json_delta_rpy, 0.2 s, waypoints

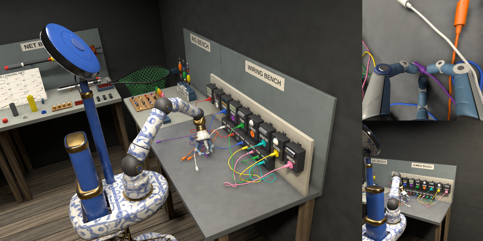R 517 115 826, -8 -52 -85, 13 84 -53, 20, tips 0 -18 133, 16 8 132, -15 9 132. Base. Camera -94 -1289 1930, 28 83 -49, 92 -37 -10

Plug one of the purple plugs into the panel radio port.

{"arm": {"position": {"x": -0.4, "y": 0.2, "z": -1.1}, "rotation": {"roll": -0.1, "pitch": 0.0, "yaw": 0.0}, "thumb": {"thumb_x": 0.0, "thumb_y": 0.4, "thumb_z": 0.1}, "index": {"index_x": 0.1, "index_y": 1.3, "index_z": 0.2}, "middle": {"middle_x": -0.2, "middle_y": 0.6, "middle_z": 0.1}}}
